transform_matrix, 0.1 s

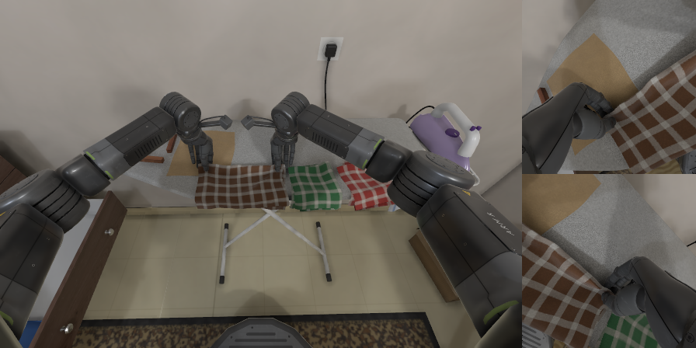R 558 -51 905, -37 -2 -93, 93 6 -37, 0, tips 16 46 122, 21 61 124, 4 60 125, -13 57 122, -28 59 110. L 558 171 905, -37 2 -93, -93 5 37, 0, tips 16 -49 122, 21 -63 125, 4 -64 124, -12 -60 122, -27 -63 109. Base. Head 0 49. Camera 77 1 1438, 65 0 -76, 0 -100 0
right matrix: -0.060 0.928 -0.367 0.558 0.998 0.057 -0.019 -0.051 0.004 -0.367 -0.930 0.905; gripper: 0.000; thumb: 0.016 0.046 0.122; index: 0.021 0.061 0.124; middle: 0.004 0.060 0.125; ring: -0.013 0.057 0.122; little: -0.028 0.059 0.110
left matrix: -0.050 -0.927 -0.371 0.558 -0.999 0.045 0.022 0.171 -0.004 0.371 -0.929 0.905; gripper: 0.000; thumb: 0.016 -0.049 0.122; index: 0.021 -0.063 0.125; middle: 0.004 -0.064 0.124; ring: -0.012 -0.060 0.122; little: -0.027 -0.063 0.109
base: 0.000 0.000 0.000
head: 0.000 0.851

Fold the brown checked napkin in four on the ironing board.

right matrix: -0.060 0.925 -0.376 0.559 0.998 0.057 -0.019 -0.052 0.004 -0.376 -0.926 0.905; thumb: 0.015 0.047 0.121; middle: 0.004 0.059 0.124; ring: -0.013 0.056 0.122
left matrix: -0.050 -0.927 -0.371 0.558 -0.999 0.046 0.022 0.171 -0.003 0.371 -0.929 0.905; thumb: 0.016 -0.050 0.122; middle: 0.004 -0.065 0.125; ring: -0.013 -0.061 0.122; little: -0.028 -0.063 0.109
head: 0.000 0.849
